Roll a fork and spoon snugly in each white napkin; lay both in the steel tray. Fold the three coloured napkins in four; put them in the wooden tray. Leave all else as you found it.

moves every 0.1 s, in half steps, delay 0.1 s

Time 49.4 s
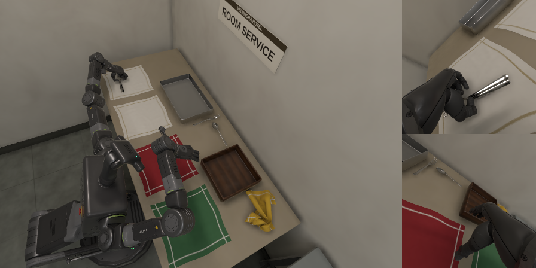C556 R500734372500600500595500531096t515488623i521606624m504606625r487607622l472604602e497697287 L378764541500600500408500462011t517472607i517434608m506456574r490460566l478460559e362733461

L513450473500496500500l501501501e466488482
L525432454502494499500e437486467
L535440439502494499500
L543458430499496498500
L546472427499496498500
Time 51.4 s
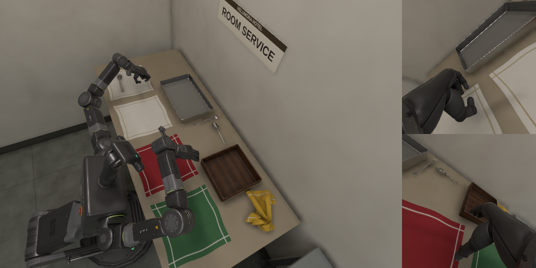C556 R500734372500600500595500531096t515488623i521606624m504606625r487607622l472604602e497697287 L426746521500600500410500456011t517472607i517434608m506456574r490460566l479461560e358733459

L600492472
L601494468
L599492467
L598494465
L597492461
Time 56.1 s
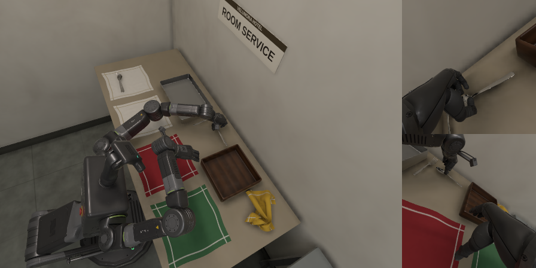C556 R500734372500600500595500531096t515488623i521606624m504606625r487607622l472604602e497697288 L552761440500600500410500456011t517472607i517434608m506456574r490460566l479461560e452727442

hold
R499498498
hold
hold
L497502497e503498497
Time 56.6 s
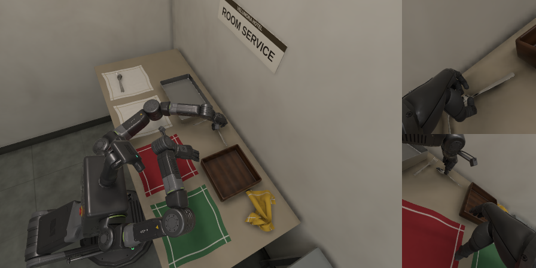C556 R500734372500600500595500531096t515488623i521606624m504606625r487607622l472604602e496696288 L552760440500600500410500456011t517472607i517434608m506456574r490460566l479461560e452725442

L498510492
L500516492
L498520494500502500500
L498520499
L498516499
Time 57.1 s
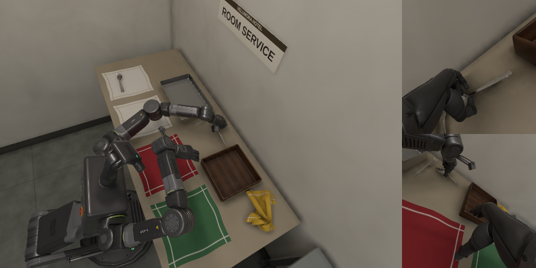C556 R500734372500600500595500531096t515488623i521606624m504606625r487607622l472604602e496696288 L552765439500600500410500457011t517472607i517434608m506456574r490460566l479461560e452726442

L499508498
L499504498
hold
hold
Lt500497500i500504500
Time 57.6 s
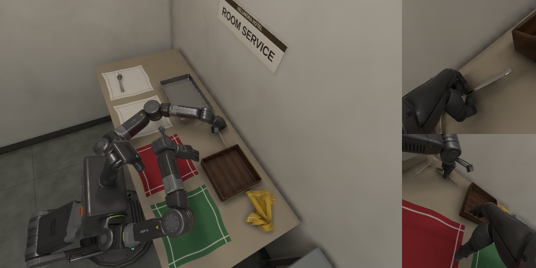C556 R500734372500600500595500531096t515488623i521606624m504606625r487607622l472604602e496696288 L552767439500600500410500457011t517472607i517434608m506456574r490460566l479461560e452728443

Lt500495500i501505500
Li501505500
Li501505500
Li500505500
Lt500498500i500505500
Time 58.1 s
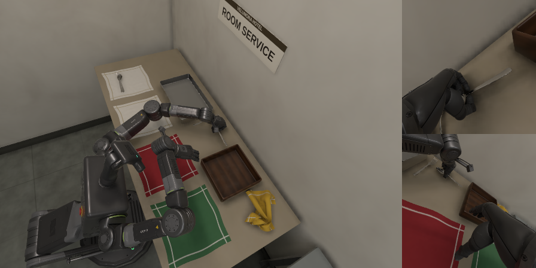C556 R500734372500600500595500531096t515488623i521606624m504606625r487607622l472604602e496696288 L552767439500600500410500457003t517467607i519441608m506456574r490460566l479461560e452728443

Lt500498500i500505500
Lt500497500i501506500
Lt500497499i501505499
Lt500501499i500501499
Lt500498498i500502498m500500499r500500499l500500499
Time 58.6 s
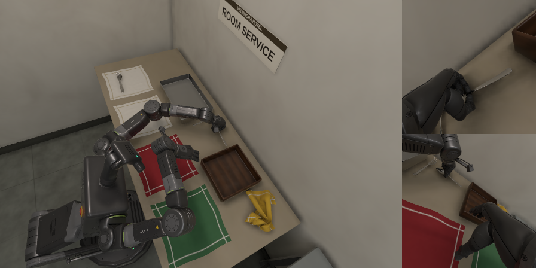C556 R500734372500600500595500531096t515488623i521606624m504606625r487607622l472604602e496696288 L552767439500600500410500457000t517464607i519446609m506456574r490460566l479461560e452728443

Lt501497498i501504497m500500497r500500497l501500497
hold
Lt501496499m500500497r500500497l501500497
Lm500500497r500500497l500500497
Lm500500497
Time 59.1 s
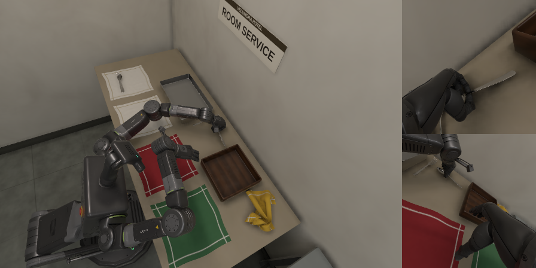C556 R500734372500600500595500531096t515488623i521606624m504606625r487607622l472604602e496696288 L552767439500600500410500457000t518464606i520447608m506456570r490460562l479461557e452728443

Lm500500497r500500497l500500498
hold
Lm500500497r500499498l501499498
hold
L497492497
L497486497m500499499r500499499l500499499
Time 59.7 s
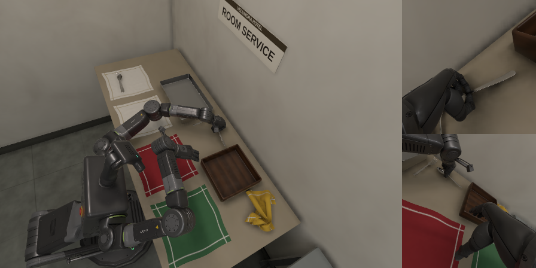C556 R500734372500600500595500531096t515488623i521606624m504606625r487607622l472604602e496696288 L552767439500600500410500457000t518464606i520447608m506456565r490459559l479460553e452728443

L499480498
L499478498
L499476496
L497480497
L498486499
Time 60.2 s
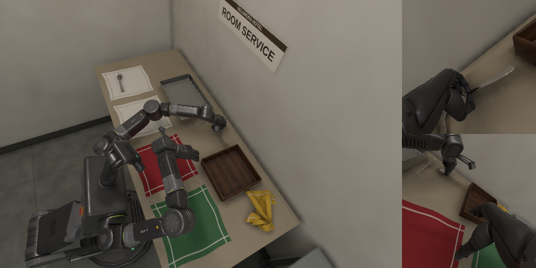C556 R500734372500600500595500531096t515488623i521606624m504606625r487607622l472604602e496696288 L552763439500600500410500457000t518464606i520447608m506455564r490459558l479459552e452726442

hold
hold
L496498495
L485496492
L474496488
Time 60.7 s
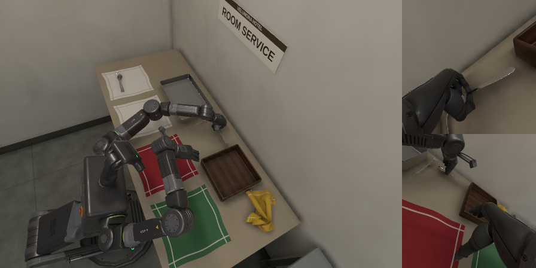C556 R500734372500600500595500531096t515488623i521606624m504606625r487607622l472604602e496696288 L552762439500600500410500457000t518464606i520447608m506455564r490459558l479459552e452726442

L458494483e473492524
L446494477e466488528
L434494472
L428494470
L424496471501498502500
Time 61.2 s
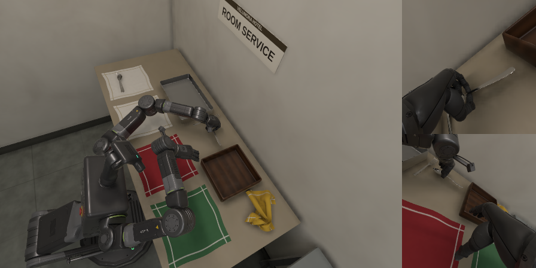C556 R500733372500600500595500531096t515488623i521606624m504606625r487607622l472604602e496696288 L541761435500600500410500457000t518464606i520447608m506455564r490459558l479459552e443724449

L424496471
L422494472
L420494474e453498525
L421496476e454492521
L423498476
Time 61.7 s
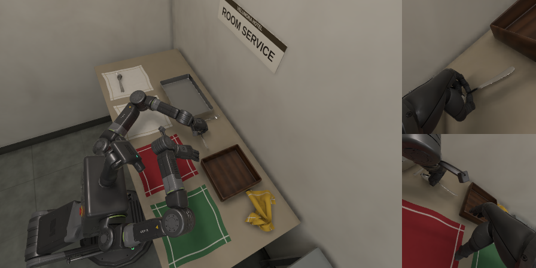C556 R500734372500600500595500531096t515488623i521606624m504606625r487607622l472604602e497696288 L520761428500600501410501456000t518464606i520447608m506455564r490459558l479459552e430723457

L432494479
L441496483
L455496487
L468498490
L484498494
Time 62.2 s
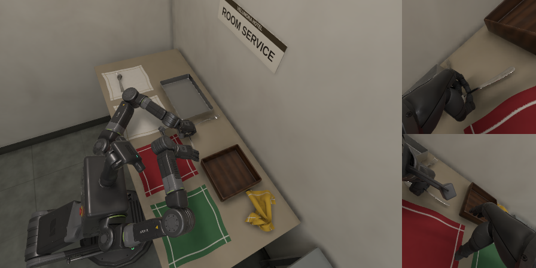C556 R500734372500600500595500531096t515488623i521606624m504606625r487607622l472604602e497697288 L504761423500600500410500456000t518464606i520447608m506455564r490459558l479459552e420724462

L493498498500500500500
hold
L499496498
L497496497
L485494498
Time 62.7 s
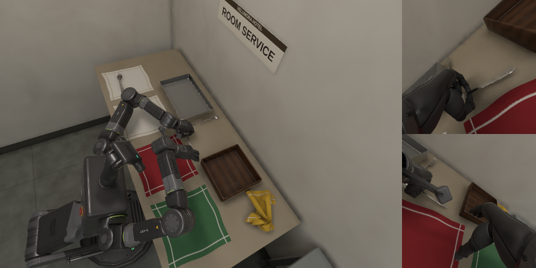C556 R500734372500600500595500531096t515488623i521606624m504606625r487607622l472604602e497697288 L502761423500600500410500456000t518464606i520447608m506455564r490459558l479459552e419724462

L469492500
L452490505
L437490511
L426490516e431510515
L417492521
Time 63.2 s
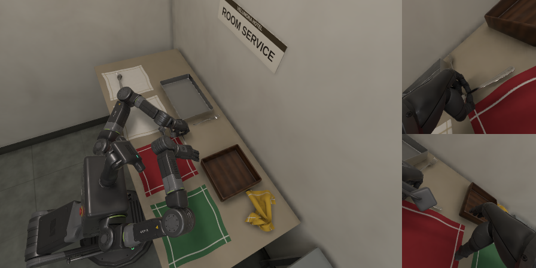C556 R500734372500600500595500531096t515488623i521606624m504606625r487607622l472604602e497697288 L493759424500600500410500456000t518464606i520447608m506455564r490459558l479459552e411725465

L416492525t501496498i500503499r500499499
L415492530
L418492533
L418494535
L419494537
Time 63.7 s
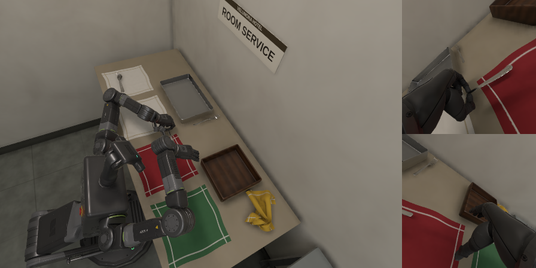C556 R500734372500600500595500531096t515488623i521606624m504606625r487607622l472604602e497697288 L471758432500600500410501456000t518464606i519447608m506455564r490458557l479459552e388733467

L417496539
L420496541
L420498541
L420498543
L423500544
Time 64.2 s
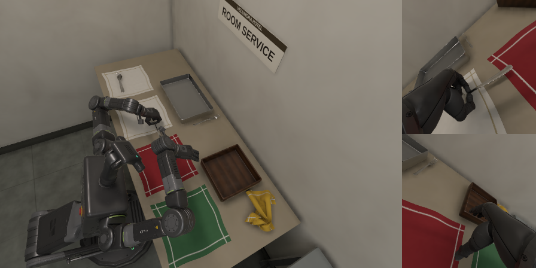C556 R500734372500600500595500531096t515488623i521606624m504606625r487607622l472604602e497697287 L449758443500600500410500456000t518464606i519447608m506455564r490458557l479459552e364746462

L423500544
L423502544
L423504546
L426506547
L434510541e451518451
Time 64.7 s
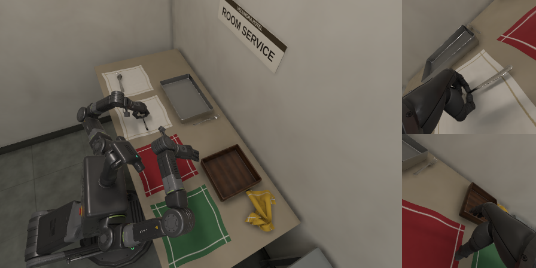C556 R500734372500600500595500531096t515488623i521606624m504606625r487607622l472604602e497697287 L429759455500600500410500456000t518464606i519447608m506455564r490458557l479459552e346759450

L446512536
L461512525
L476514517
L489508507
hold
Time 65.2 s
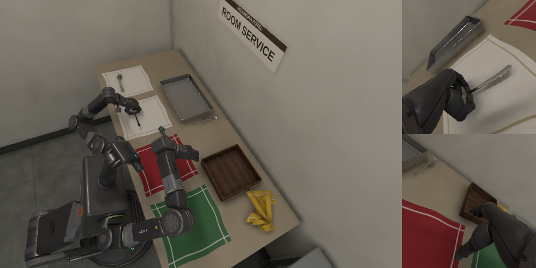C556 R500734372500600500595500531096t515488623i521606624m504606625r487607622l472604602e497697287 L417763464500600500410500456000t518464606i519447608m506455564r490458557l479459552e336764440

hold
hold
hold
L498504499
L498510499500498500500
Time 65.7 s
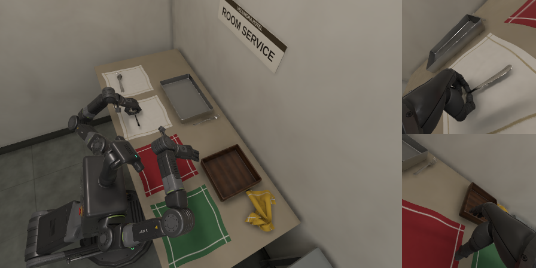C556 R500734372500600500595500531096t515488623i521606624m504606625r487607622l472604602e497697287 L416763464500600500410500456000t518464606i519447608m506455564r490458557l479459552e336764440

L498512499
L499508498
L499504496
L499502496t500498499
Lt500499500i500501500
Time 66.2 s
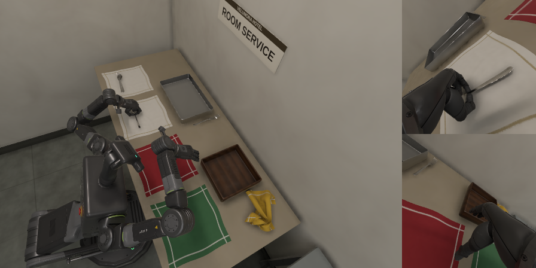C556 R500734372500600500595500531096t515488623i521606624m504606625r487607622l472604602e497697287 L416766464500600500411500455000t518464606i519447608m506455564r490458557l479459552e335765438

Lt500501500i500499500
Lt500501500
Lt500502500i500498500
Lt500503501i499497500
Lt500506501i499493499m500500502r500501501l500500501
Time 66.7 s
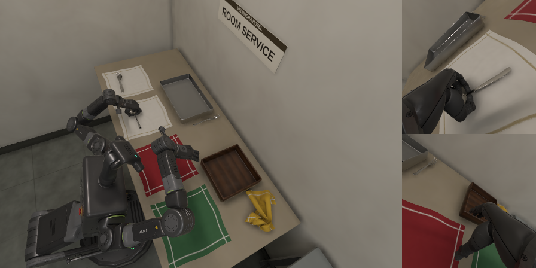C556 R500734372500600500595500531096t515488623i521606624m504606625r487607622l472604602e497697287 L416767464500600500411500455000t518465606i519445609m506455564r490458557l479459552e335765438

Lt500508501i499490499m500501505r500501502l500502503
Lt499504500m500500504r500501506l500501505
Lt500501499m500501507r500501505l500501504
Lt500499499l500500503
Lr500500502
